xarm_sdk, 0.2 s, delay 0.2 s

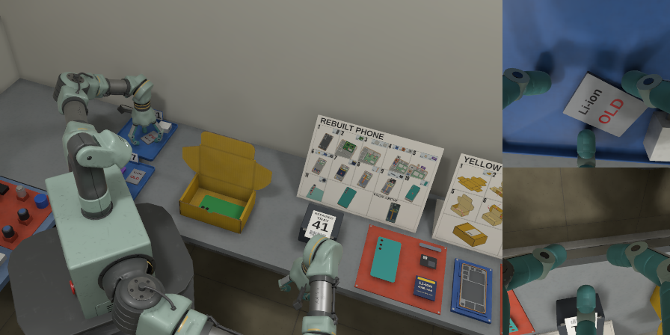R 465 -205 961, 1 26 -97, -22 94 25, 40, tips 0 -28 147, 25 14 146, -24 14 146. L 308 677 819, 0 0 -100, 17 98 -1, 66, tips 0 41 144, 35 -21 143, -36 -20 143. Base. Camera -33 -793 2151, 34 62 -71, 90 -43 6
right.set_servo_cartesian([464.6, -204.8, 961.2, 165.5, 3.8, -167.7])
right.set_gripper_position(239)
right.move_thumb(0.0, -27.8, 146.8)
right.move_index(24.5, 14.3, 146.4)
right.move_middle(-24.1, 13.8, 146.3)
left.set_servo_cartesian([308.1, 676.8, 818.9, -179.7, -0.1, 169.9])
left.set_gripper_position(396)
left.move_thumb(0.0, 41.4, 143.6)
left.move_index(35.4, -20.7, 143.2)
left.move_middle(-35.6, -20.4, 143.2)
base.move(0.0, 0.0, 0.0)

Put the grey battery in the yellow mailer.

right.set_servo_cartesian([464.6, -204.8, 961.2, 165.4, 3.9, -167.7])
right.set_gripper_position(240)
right.move_thumb(0.0, -27.9, 146.8)
right.move_index(24.6, 14.3, 146.3)
right.move_middle(-23.8, 14.3, 146.2)
left.set_servo_cartesian([308.2, 676.8, 811.7, -179.7, -0.1, 169.9])
left.set_gripper_position(328)
left.move_thumb(0.0, 34.6, 140.0)
left.move_index(29.3, -16.9, 141.7)
left.move_middle(-28.9, -17.4, 141.7)
base.move(-0.1, 0.0, 0.0)
